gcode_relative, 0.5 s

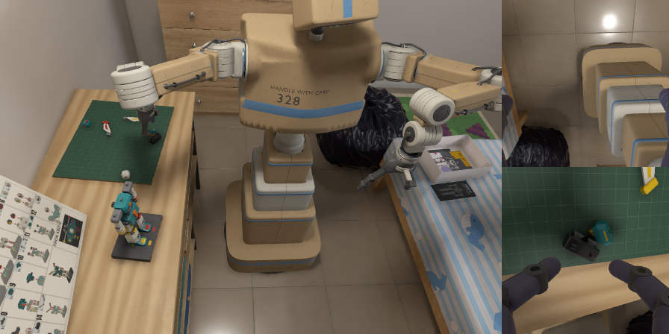R -16 -542 884, -26 -8 -96, -95 18 25, 42, tips 0 -30 146, 0 29 147. L 346 220 995, 0 0 -100, 0 -100 0, 126, tips 0 75 146, 0 -74 147. Base. Camera 874 -273 1784, -61 9 -79, 6 100 7

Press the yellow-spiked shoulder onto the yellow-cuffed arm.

T1 G91 G1 X-3.7 Y0.7 Z-18.0 A-17.7 B5.4 C-29.7 S42.2
